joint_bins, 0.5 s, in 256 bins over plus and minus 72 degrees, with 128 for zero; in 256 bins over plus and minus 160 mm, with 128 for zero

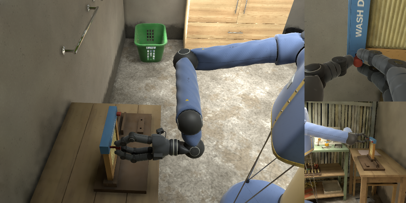R joints 79 -9 -90 101 -64 -100 -29, 725 417 258, 96 27 -3, -3 -1 -100, 5, tips 0 -14 177, 15 12 178, -15 15 178. Torso joints 612. Base. Camera 417 983 1023, 24 -72 -65, -95 -32 0

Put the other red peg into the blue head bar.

132 127 125 125 128 131 131 0 128 128 128 128 128 128 128 128 128 128 128 128 128
